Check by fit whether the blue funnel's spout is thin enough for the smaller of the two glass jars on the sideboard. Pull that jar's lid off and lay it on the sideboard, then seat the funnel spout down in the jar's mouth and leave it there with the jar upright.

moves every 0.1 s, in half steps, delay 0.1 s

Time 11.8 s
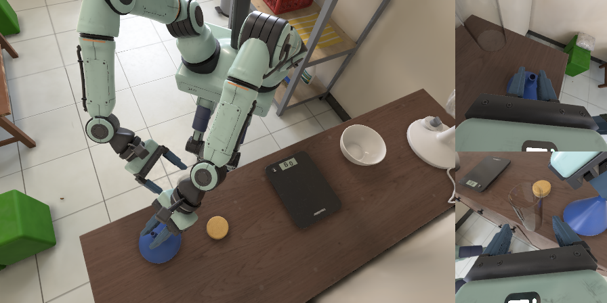C562 R480670315572559464456500410084e444585390 L468665275442563449435500576019e527586362

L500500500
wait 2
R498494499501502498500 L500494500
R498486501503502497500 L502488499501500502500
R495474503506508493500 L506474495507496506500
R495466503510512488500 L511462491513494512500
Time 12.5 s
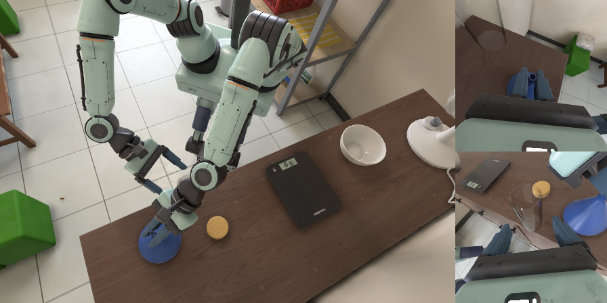C562 R479668315573558464455501411084e444584391 L468663275441563450434499575018e527585362

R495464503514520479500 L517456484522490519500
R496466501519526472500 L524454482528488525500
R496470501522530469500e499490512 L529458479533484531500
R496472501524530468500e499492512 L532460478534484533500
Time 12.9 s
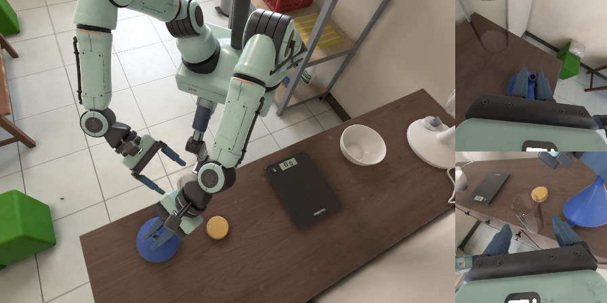C562 R479663315575553460445515418084e443582393 L471657272437562454431482570018e530584362

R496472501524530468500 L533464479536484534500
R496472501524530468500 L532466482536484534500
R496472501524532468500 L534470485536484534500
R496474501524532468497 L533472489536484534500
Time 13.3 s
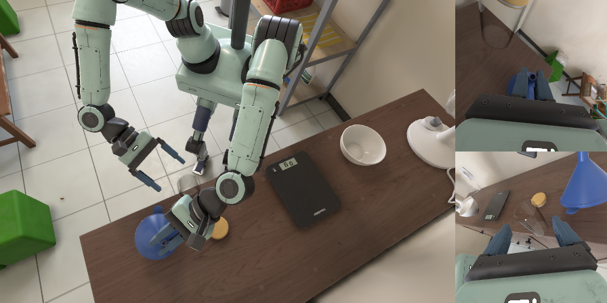C562 R478659315576546455438533429084e443581395 L475652270430559459431460560018e533585360

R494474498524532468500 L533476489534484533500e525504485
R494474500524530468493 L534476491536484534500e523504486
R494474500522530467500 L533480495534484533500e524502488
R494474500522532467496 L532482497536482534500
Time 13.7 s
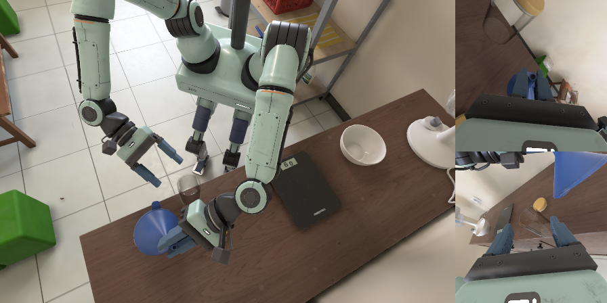C562 R477655315575539447435555447076e442579398 L481648268423552464436435542018e538586357

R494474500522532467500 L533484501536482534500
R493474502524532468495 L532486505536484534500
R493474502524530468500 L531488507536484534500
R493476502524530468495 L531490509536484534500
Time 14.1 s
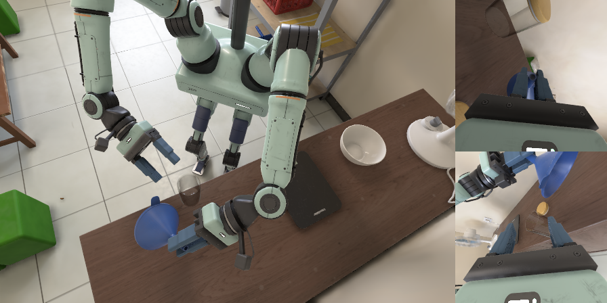C562 R476651315572534440437569464067e441577401 L486646268418546465445420525018e542586356

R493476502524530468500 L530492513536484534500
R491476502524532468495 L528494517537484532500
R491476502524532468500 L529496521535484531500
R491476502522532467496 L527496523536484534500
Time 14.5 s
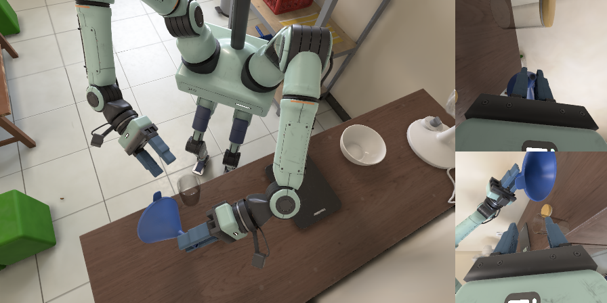C562 R475648315567530432446583484057e441574405 L490644270414537466459409505018e547585355

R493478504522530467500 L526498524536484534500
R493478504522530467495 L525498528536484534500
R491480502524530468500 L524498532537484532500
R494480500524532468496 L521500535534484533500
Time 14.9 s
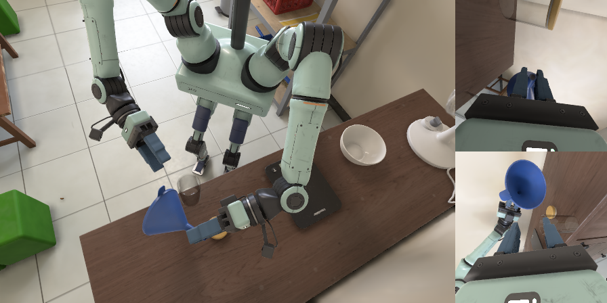C562 R474644316560528425461592503048e441572409 L494644274411528464476404484018e551584355

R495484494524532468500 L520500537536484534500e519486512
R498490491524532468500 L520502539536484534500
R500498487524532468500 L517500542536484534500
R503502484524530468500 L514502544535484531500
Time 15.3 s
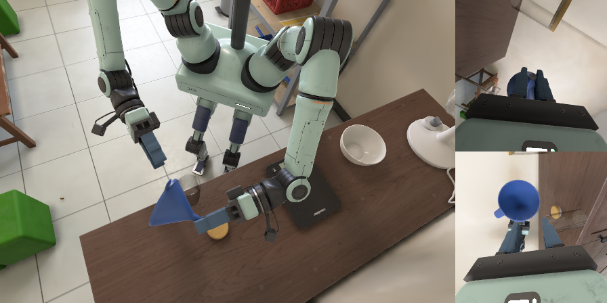C562 R473642315552528419479596520044e442570412 L497644280410519461496407464018e555581357

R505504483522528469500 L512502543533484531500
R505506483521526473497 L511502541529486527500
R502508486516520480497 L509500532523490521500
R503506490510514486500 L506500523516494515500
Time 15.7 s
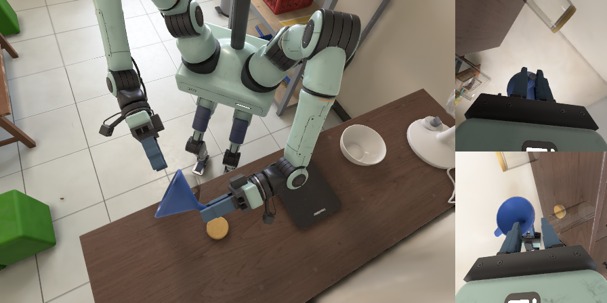C562 R474642312544530416499594533041e444569412 L499644287411512456514415449018e558579359

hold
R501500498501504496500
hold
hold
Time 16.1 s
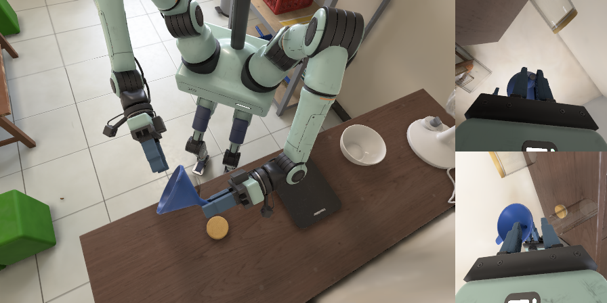C562 R474643312542531415504593536041e444569412 L500644289411510455519418445018e559579360

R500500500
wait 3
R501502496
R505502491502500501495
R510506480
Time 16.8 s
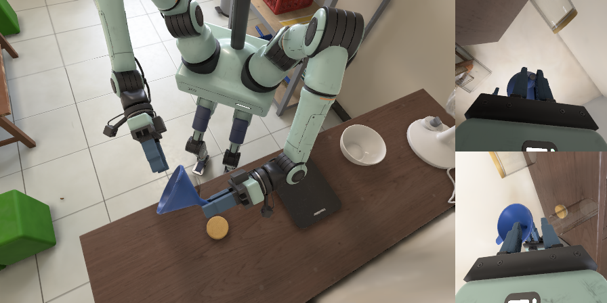C562 R474643311541531415505593536041e444569412 L500644289411510455519418445018e559579360

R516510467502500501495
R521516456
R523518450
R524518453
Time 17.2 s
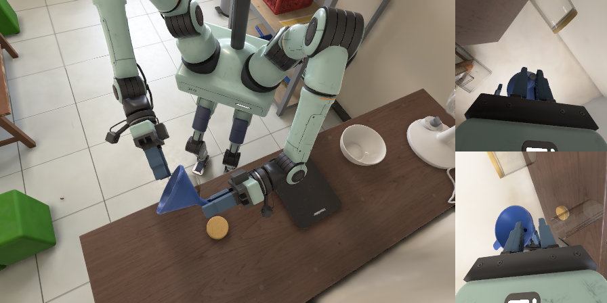C562 R476645307541532415504593537032e445570408 L500644289411510455519418445018e559579360

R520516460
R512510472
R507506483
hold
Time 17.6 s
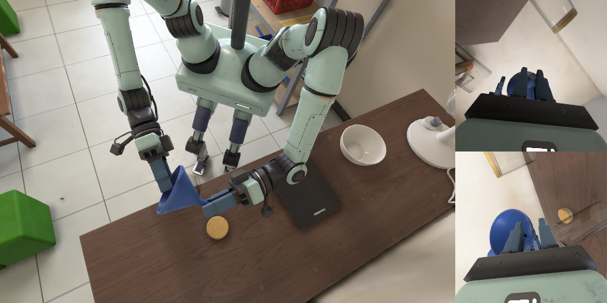C562 R479647301541532415504593537032e447574402 L500644289411510455519418445018e559579360

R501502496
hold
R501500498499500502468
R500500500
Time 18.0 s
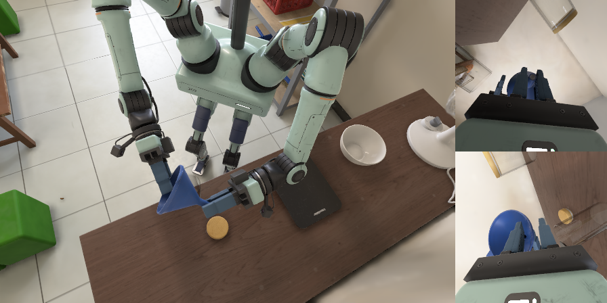C562 R480647300541532415504593537032e447574401 L500644289411510455519418445018e559579360

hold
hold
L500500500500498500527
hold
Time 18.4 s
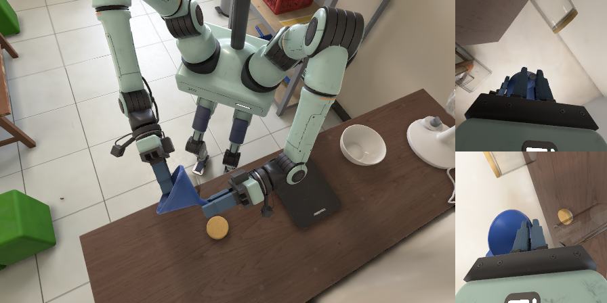C562 R480647300541532415503593537009e447574401 L500644289411510455519419445018e559579360

hold
hold
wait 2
L506500502
R498498499 L515500505500500500516
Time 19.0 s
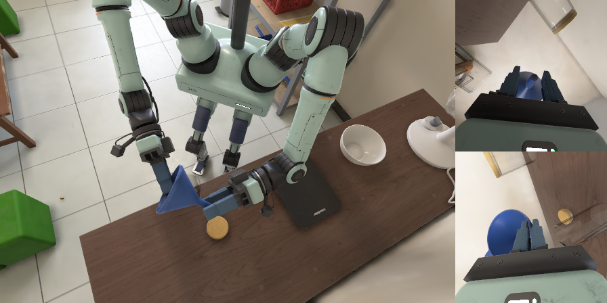C562 R480647300541532415504593537009e447574401 L500644289412510454519419445045e559578360

R494494500499496504500 L538500511
R487488502499494510500 L561502518500500500528
R480482504496488520500 L586502526
R475478505496482528500 L600504530500502500516
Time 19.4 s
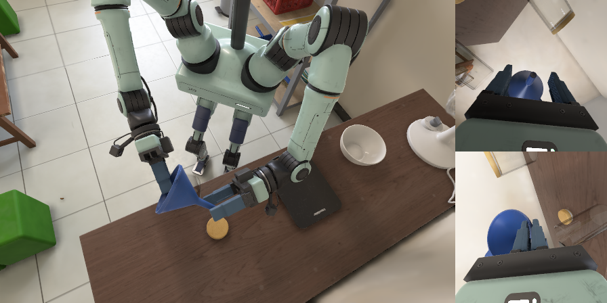C562 R479647300542533415502593537009e447574402 L504644290412510454519419445078e561578361

R473476507496478534500 L602502530
R473474507496476536500 L594504528e533496510
R477472508495476538500 L570502523e521496506
R481474507495476538500 L547502516
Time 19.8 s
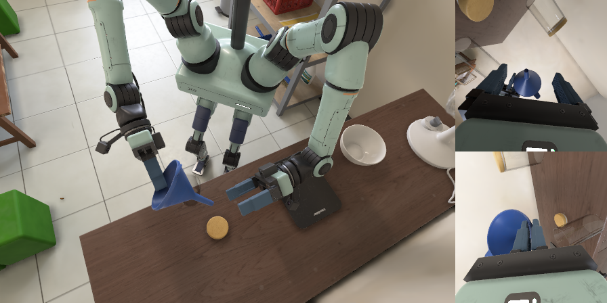C562 R475643301545538419483593534009e445572405 L519645294412510454519419445094e568576363

R485472508494474540500
R489474507494474540500
R492474506494474540500
R496474507492476539500 L502500501
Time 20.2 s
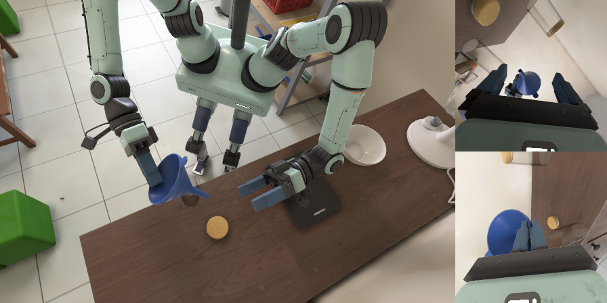C562 R473639302547545424460588527009e445570409 L525645296411510455519419445094e570576363

R500476506494476540500
R502474507494474540500
R505476506494474540500
R507476504495474538500
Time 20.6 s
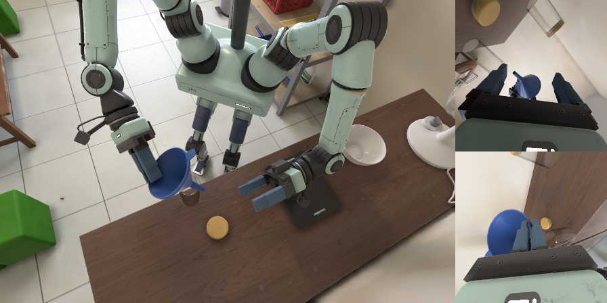C562 R472635303546552428439578517009e447568411 L525645297411510455519419445094e570576363

R509478505495474538500
R512478503495476538500
R513480504492476539500
R513482504492476539500
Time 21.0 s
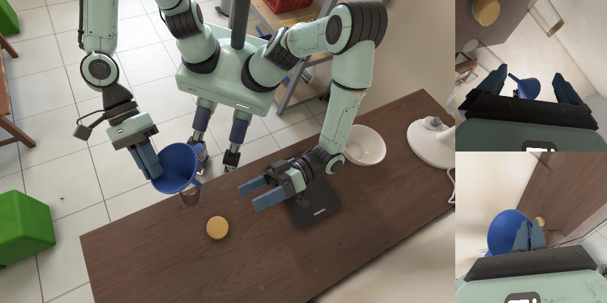C562 R474631304544559433423564505009e449567412 L525645296411510455519419445094e570576363

R516484503492474539500
R515488500494474540500
R515492500496476536500
R513496500497480532500
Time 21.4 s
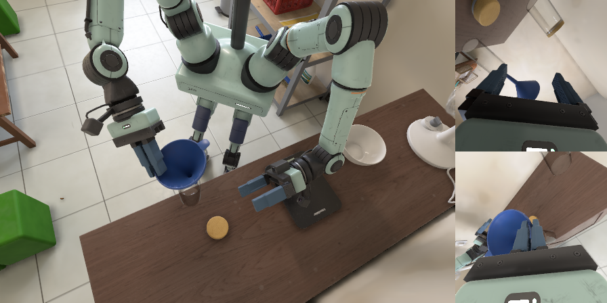C562 R476629304539566436410544490009e453565412 L525645297411510455519419445094e570576363

R509498498497484524500
R504500499497490516500
R502502499499494510500
hold
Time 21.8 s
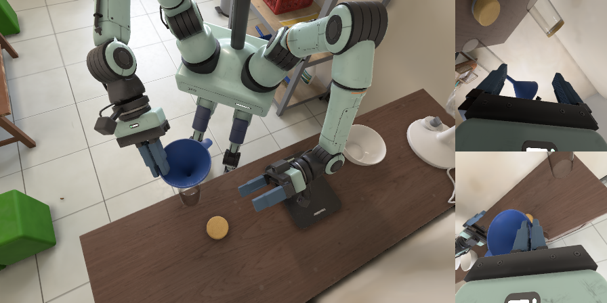C562 R478628304536570438407532482009e455565412 L525645297411510455519419445094e570576363

hold
hold
hold
R500502500
R500510500
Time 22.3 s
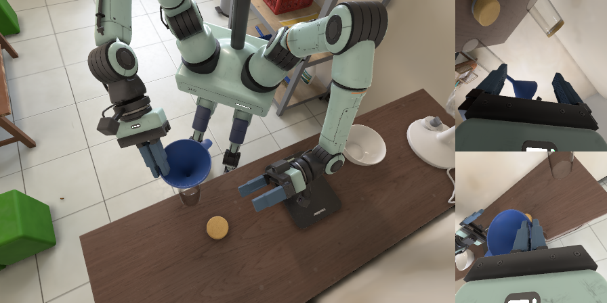C562 R478629304535571439406530481009e455565412 L525645296411510455519419445094e570576363

R502524501498498501500
R502540501497496503500
R502556499498494506500
R501568498498494506500
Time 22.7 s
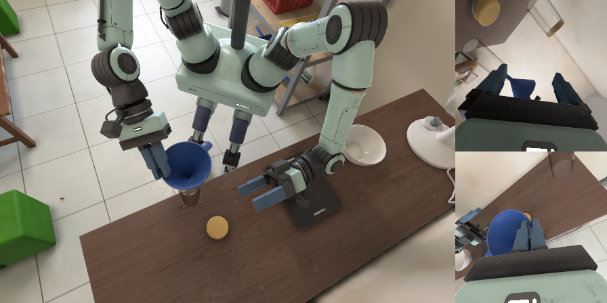C562 R478632304535571438406529480009e455565411 L525645297411510455519419445094e570576363

R501574498
R500576500499496502500
R500570500499498502500
R499560502
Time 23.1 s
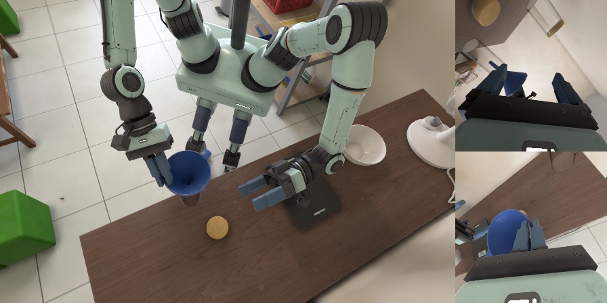C562 R478643304535571439406527477009e453568407 L525645296411510455519419445094e570576363

R500546500
R499534502
R500522500
hold
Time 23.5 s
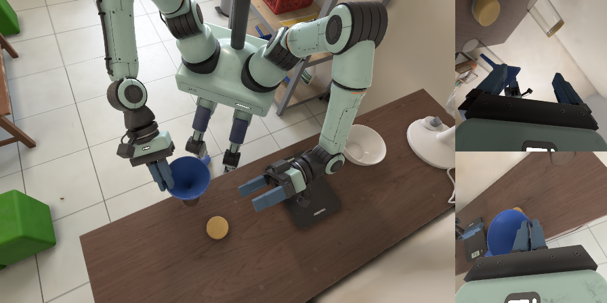C562 R478651304535571439406526477009e452570404 L525645296411510455519419445094e570576363

hold
hold
R500504500499500502523
hold
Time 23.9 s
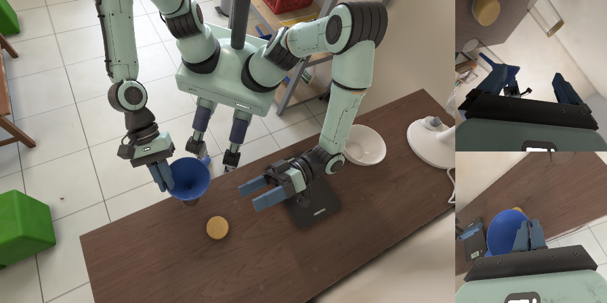C562 R478651304535571439406527477009e451571403 L525645297411510455519419445094e570576363

hold
hold
R499500502
R498496506
R495488511
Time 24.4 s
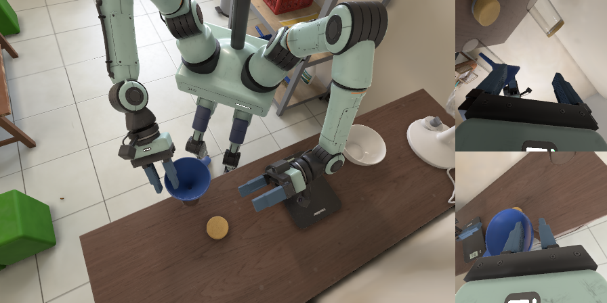C562 R478652304534571438406526477032e451571403 L525645297411510455519419445094e570576363

R487474523
R481458536501500498508
R470438552
R464426564501500498540
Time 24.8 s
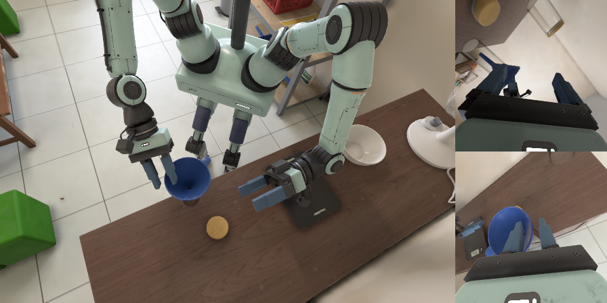C562 R477649306534571438406526477040e451569407 L525645296411510455519419445094e570576363

R461418570
R463422570
R469436555
R478456539
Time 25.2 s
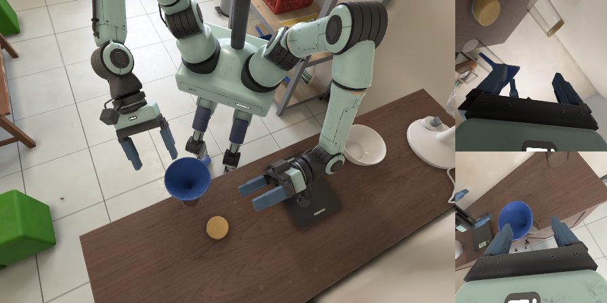C562 R471637316535570438406526477080e449563420 L525645297411510455519419445094e570576363

R487476521
hold
hold
hold
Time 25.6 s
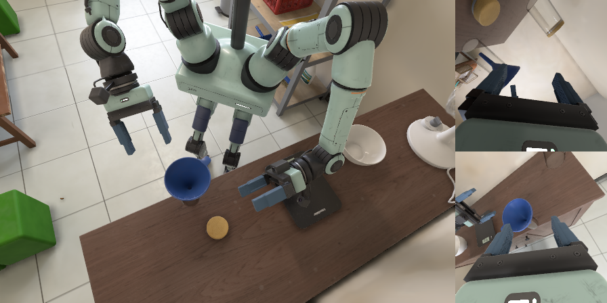C562 R468631321535571438406526477080e447562427 L525645297411510455519419445094e570576363

hold
hold
hold
hold
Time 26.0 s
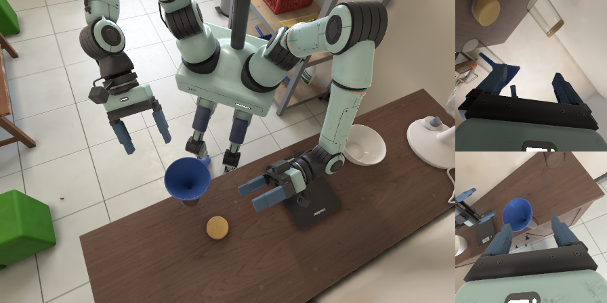C562 R468631321535571439406526477080e447562427 L525645297411510455519419445094e570576363

hold
hold
hold
hold
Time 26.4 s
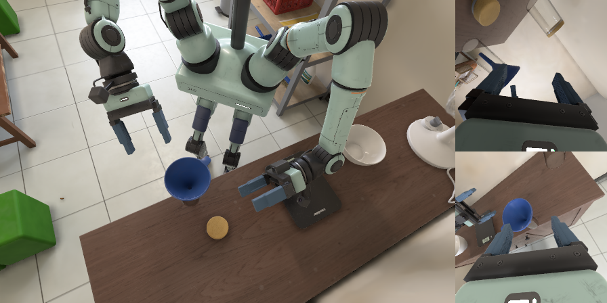C562 R468631321535571439406527477080e447562427 L525645297411510455519419445094e570576363

done
